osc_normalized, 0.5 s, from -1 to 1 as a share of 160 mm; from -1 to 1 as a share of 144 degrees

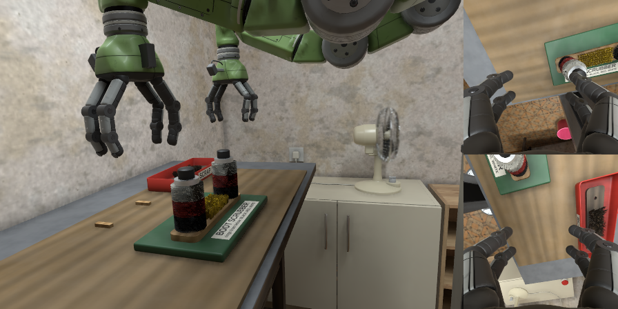R 448 -210 212, 0 0 -100, 98 -20 0, 85, tips 18 -50 147, 18 51 147, -18 50 147, -18 -50 147. L 447 211 209, 0 0 -100, -27 -96 0, 85, tips 19 51 146, 18 -50 147, -18 -50 147, -18 50 147. Base. Camera 151 604 267, 34 -92 -18, -94 -34 -6

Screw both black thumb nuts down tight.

done
